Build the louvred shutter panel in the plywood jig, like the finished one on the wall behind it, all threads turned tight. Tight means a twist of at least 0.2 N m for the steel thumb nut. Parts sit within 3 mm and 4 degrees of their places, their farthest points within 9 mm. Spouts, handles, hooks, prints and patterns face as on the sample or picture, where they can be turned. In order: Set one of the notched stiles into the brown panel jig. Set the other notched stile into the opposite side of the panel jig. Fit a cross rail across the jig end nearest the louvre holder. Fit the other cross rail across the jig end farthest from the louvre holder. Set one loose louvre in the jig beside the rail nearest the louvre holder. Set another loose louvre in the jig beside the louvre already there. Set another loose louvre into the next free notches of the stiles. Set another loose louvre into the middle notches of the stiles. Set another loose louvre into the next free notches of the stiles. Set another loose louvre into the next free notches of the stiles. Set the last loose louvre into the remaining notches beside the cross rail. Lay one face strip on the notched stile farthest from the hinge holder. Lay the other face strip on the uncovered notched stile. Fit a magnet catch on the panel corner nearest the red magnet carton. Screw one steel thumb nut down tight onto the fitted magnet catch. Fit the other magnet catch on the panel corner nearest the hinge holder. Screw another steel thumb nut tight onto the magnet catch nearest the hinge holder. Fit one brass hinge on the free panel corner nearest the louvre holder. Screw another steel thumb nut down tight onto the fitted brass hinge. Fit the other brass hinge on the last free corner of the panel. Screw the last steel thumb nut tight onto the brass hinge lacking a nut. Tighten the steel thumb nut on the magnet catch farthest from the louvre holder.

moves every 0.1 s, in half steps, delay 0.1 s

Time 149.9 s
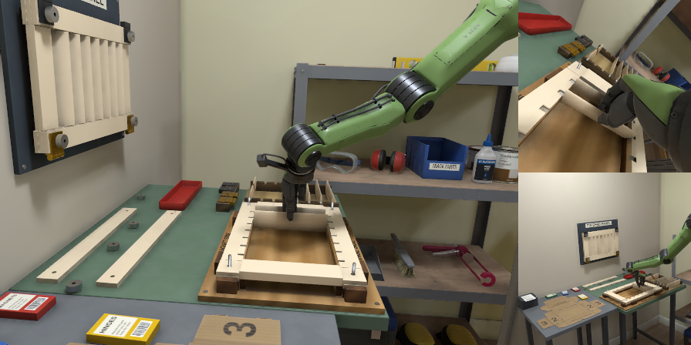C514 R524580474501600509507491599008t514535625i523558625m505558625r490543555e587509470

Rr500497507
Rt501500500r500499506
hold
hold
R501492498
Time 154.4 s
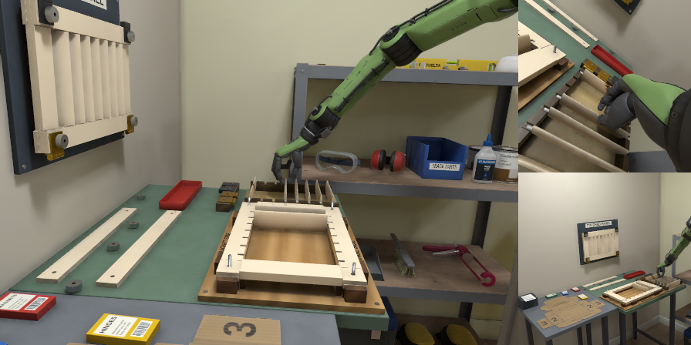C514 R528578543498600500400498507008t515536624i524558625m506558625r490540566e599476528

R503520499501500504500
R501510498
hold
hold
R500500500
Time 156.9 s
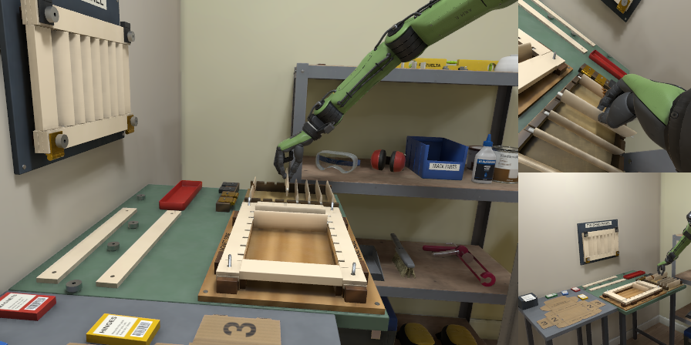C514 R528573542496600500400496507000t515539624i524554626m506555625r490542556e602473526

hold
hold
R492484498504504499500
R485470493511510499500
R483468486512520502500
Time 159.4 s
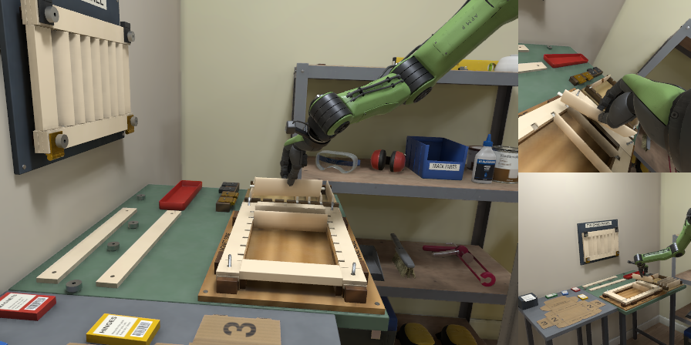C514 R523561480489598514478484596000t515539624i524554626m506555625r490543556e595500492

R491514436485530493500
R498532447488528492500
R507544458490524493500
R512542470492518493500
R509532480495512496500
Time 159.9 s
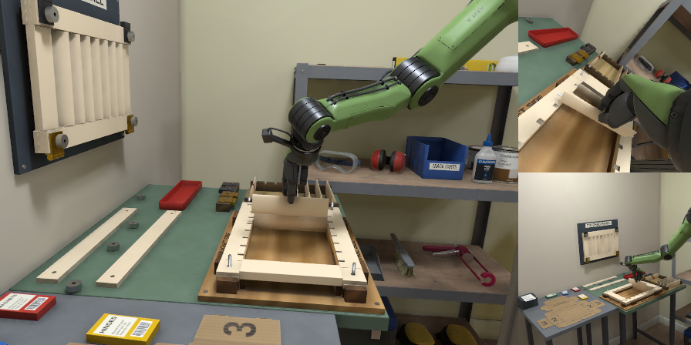C514 R523569465498600504503496600000t514539624i523554625m506555625r490543556e588501470

R506516489496506499500
R501506496
hold
hold
R497500503500502500500
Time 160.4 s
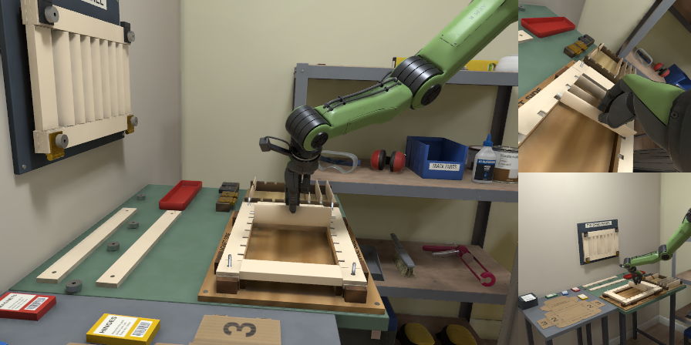C514 R524572463500600502507498600000t514539624i523554625m506555625r490543556e587501465

R496504505500504500500
R496512505497504501500
R499520504
R499524504497502501500
R499524502496502501500
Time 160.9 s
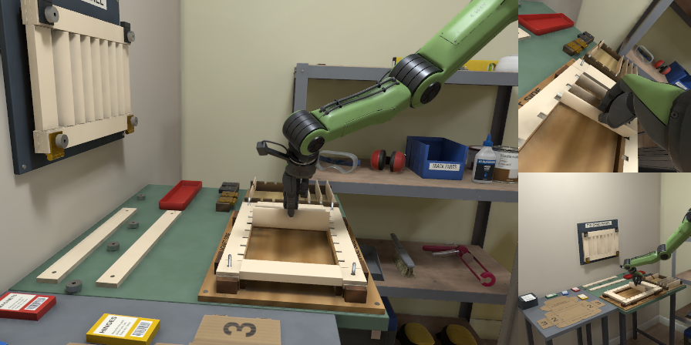C514 R523575464499600501510499600000t514539624i523554625m506555625r490543556e586500463

R500520500
R500516500
R500510500498498499500
R502508501
hold
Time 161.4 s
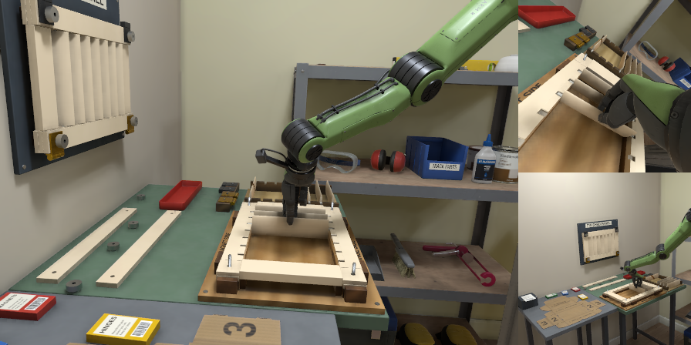C514 R523580464500600498510502599000t514539624i523554625m506555625r490543556e585499461

hold
Rt501513495i499492497m500494497
Rt500505499i500497499m500498499
Rt500499500i500501500m500501500
Rt500498500i500502500m500502500
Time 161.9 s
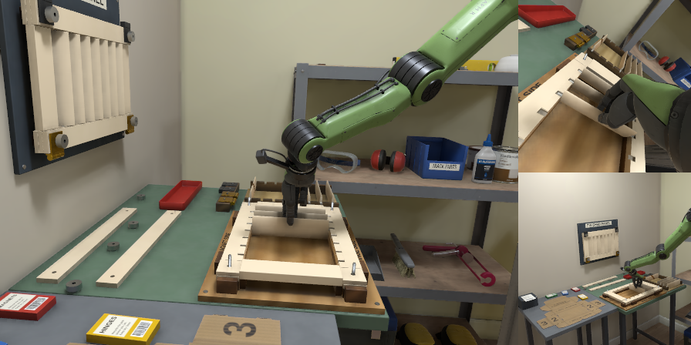C514 R523580464499600498510502599002t514538624i524554625m506555625r490543556e585499461

Rt500497500i500503500m500503500
Ri500503500m500503500
Rt500498500
Ri499503500m500502500r500499504
Rt501499500r500498506
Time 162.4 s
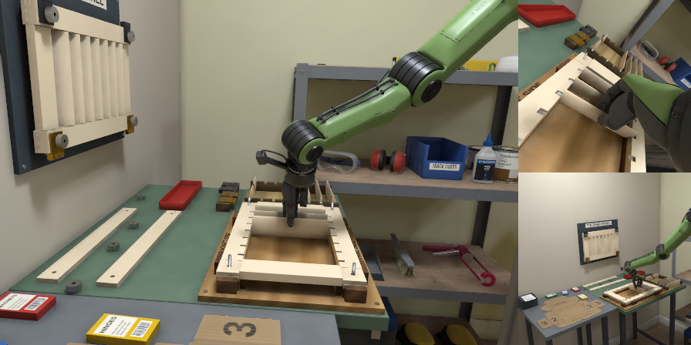C514 R523580464499600498510502599009t514535624i524558625m506559625r490543556e585499461

Rt501499500r500498508
Ri500501500
Rr500500504
Rm501501500r500500502
R500498500m501500500
R500486500502500501500t501505499i500498499m500498499
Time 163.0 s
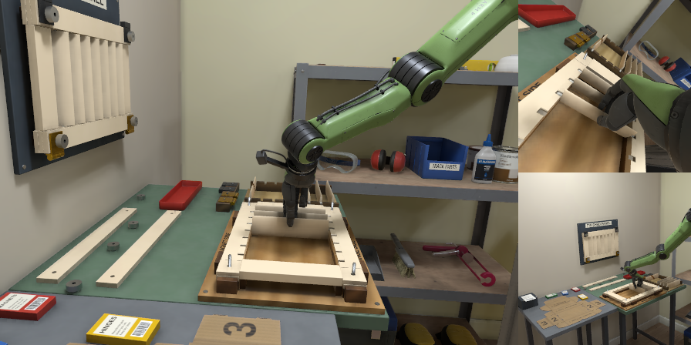C514 R523580464499600498510502599012t515534624i523561625m506560625r490540565e585499461

R499472502504498501500t500502500i500498500m500498500
R495462515507488504500t501505498i500498499m500498499
R492458531508476507500t501511496i499495498m500495498r500500497
R498466546510470509500t500501500i501500500m500499500r500500501
R505478550510466509500t500504499i500498500m500498499r500500499
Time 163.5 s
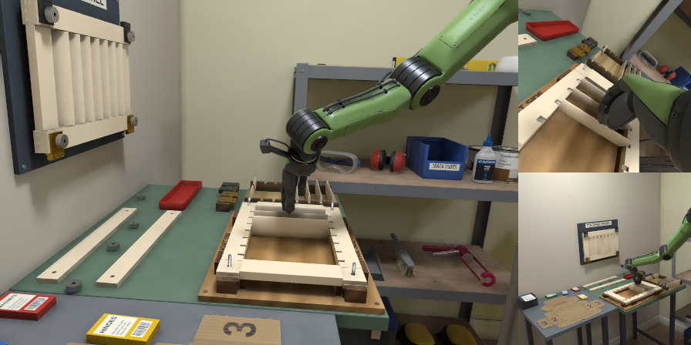C514 R522573468496600503501497600002t516540622i523557624m506557624r490540565e588502470

R510490554510466507500t501508497i499496499m499496498r500500497
R512496554511466506500t499494502i500501501m500502501r500500501
R513500552509464505500t499496502i500502501m500501502r500500502
R512500554508464507500t499491503i501503501m501504502r500500503
R511502556506464506500m500502501
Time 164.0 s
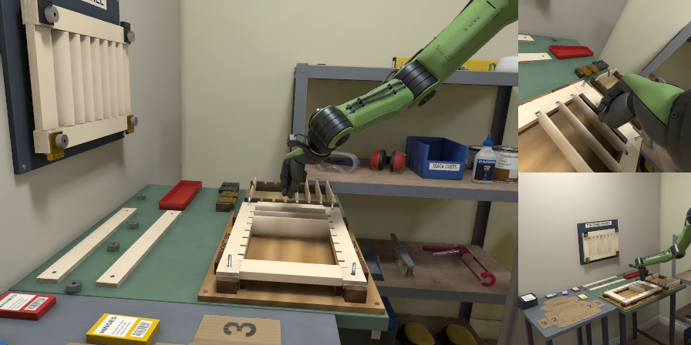C514 R524570482488599510469487594002t515540623i523557625m506556624r490540565e597502493

R510502554507464504500
R510500554506464502500
R510500554506464500500
R508500553507464498500
R507500557506464496500
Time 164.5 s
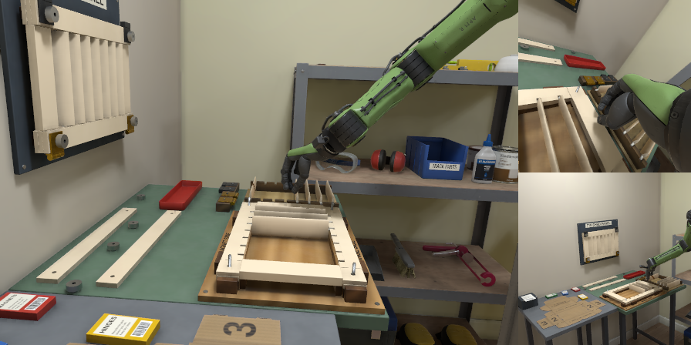C514 R527570497481598510440480577008t515535624i524559625m506558625r490540566e603492513

R509502557504464495500
R508502559505466491500
R505500563506466489500
R504500566506466487500
R504502573505468485500
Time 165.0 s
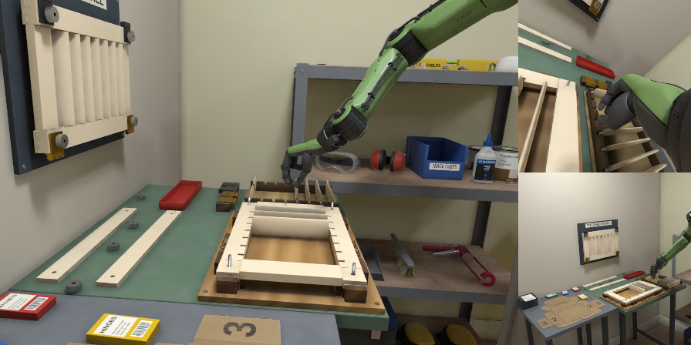C514 R529570513484598509416481552008t515535624i524559625m506558625r490540566e602475525

R503502577504468482500
R503502581502468482500
R506506580499470483500
R514516568494472486500
R522524549489474490500
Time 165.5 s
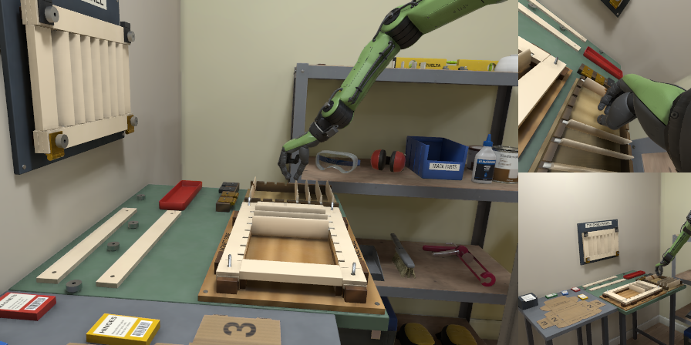C514 R531571534497600509403495524008t515535624i524559625m506558625r490540566e599465529

R521524532487480496500
R517518520490486499500
R510510507
hold
hold
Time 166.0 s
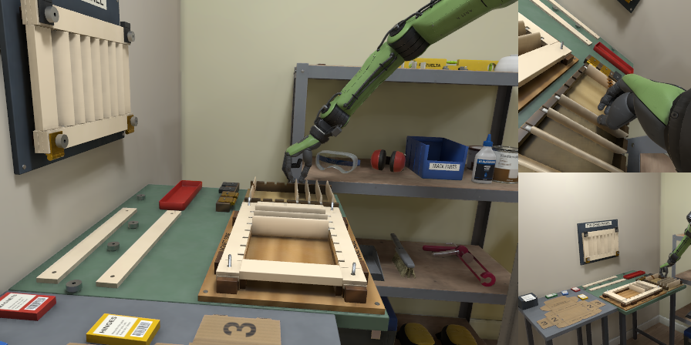C514 R536576543501600500400501508008t515535624i524559625m506558625r490540566e604472528

hold
R501512498501500503500
R503526497501500504500
R504528495501500504500
R503520497501500504500
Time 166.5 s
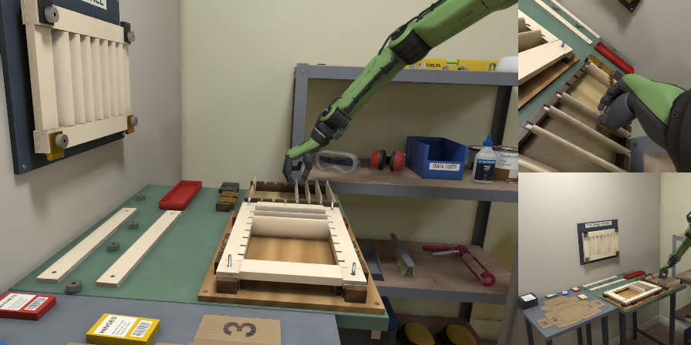C514 R536579542499600500400499508008t515535624i524559625m506558625r490540566e606476527

R501510498
R500502500
hold
hold
hold
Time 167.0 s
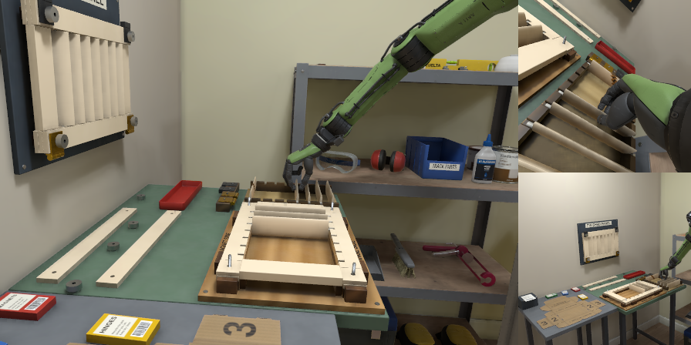C514 R536582542498600500400498508008t515535624i524559625m506558625r490540566e607480526

Rt500504500i500497500m500496500
Rt500505500i500496500m500495500
Rt500505500i500496500m500495500
Rt500499500i500495500m500500499
Rt501505498i499499499m500497498
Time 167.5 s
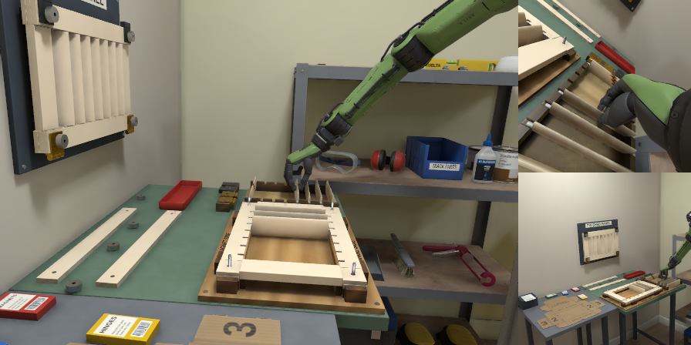C514 R536582542498600501400498508003t515537625i524556625m506555626r490540566e607480526

Rt502513495i499496498m500494497r500500498
Rt502521492i498494497m499491496r500500497
Rt502520492i498492497m499490496
Rm499490495r500500497
Rt502518493i498491497r500500497
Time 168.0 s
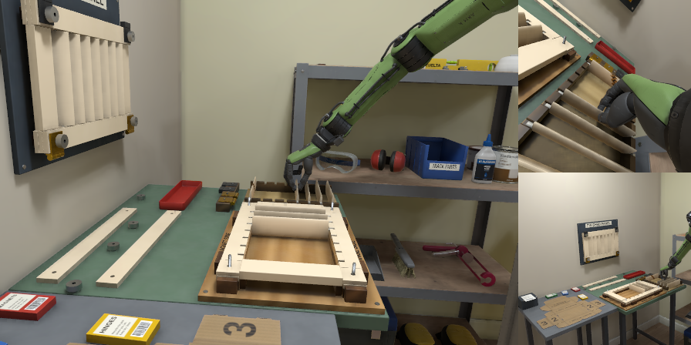C514 R536582542498600501400498508000t515540624i523555625m506555625r490540563e607480526

hold
Rr500500497
hold
hold
R500488500499500497500r500501498
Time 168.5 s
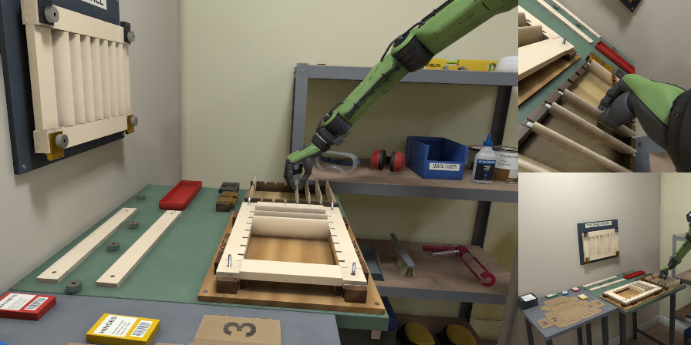C514 R536582542498600501400498508000t515539624i523555625m506555625r490540559e607480526

R498474499499500496500
R496456501504500493500
R494446498509502490500r500501499
R486450491512514495500
R481460486513524504500
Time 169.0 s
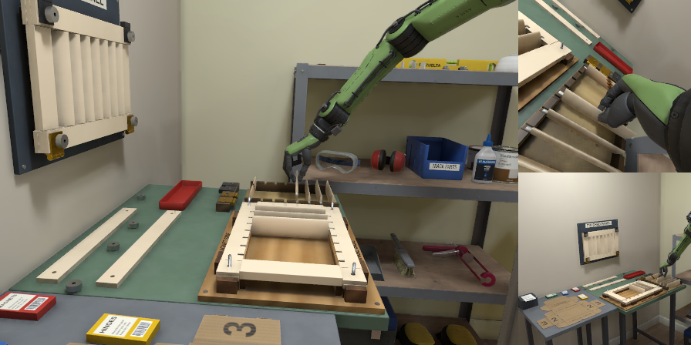C514 R535573542503600504400503508000t515539624i523555625m506554625r490542557e602468529

R484472484513528511500r500501499
R492480485513530517500
R498482487513530519500
R500480485510528520500
R503482484510526520500
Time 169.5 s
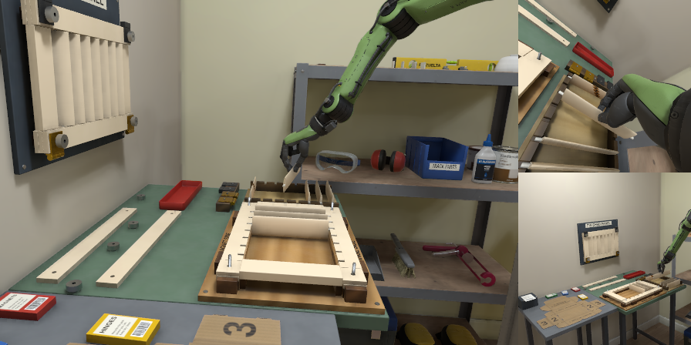C514 R532566539495599516406490533000t515539624i523555625m506554625r490543556e595458528

R505482478512526523500
R506486454506528521500
R504488428500528521500
R502492410494528517500
R498496401491528514500
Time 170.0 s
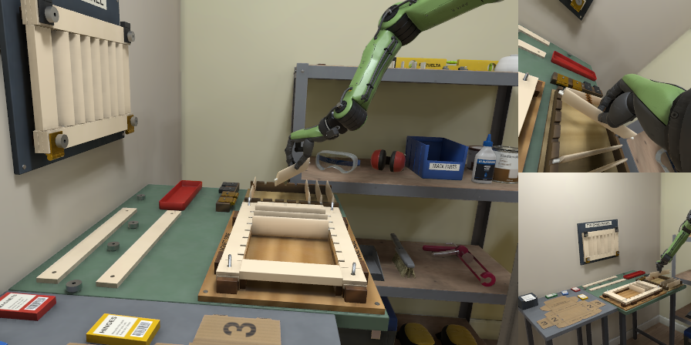C514 R532562529481595525422470554000t515539624i523555625m506554625r490543556e598464528

R493498399491530510500
R489498402489532507500
R490498408488534505500
R490498415487534500500
R488500419486534498500t501518493
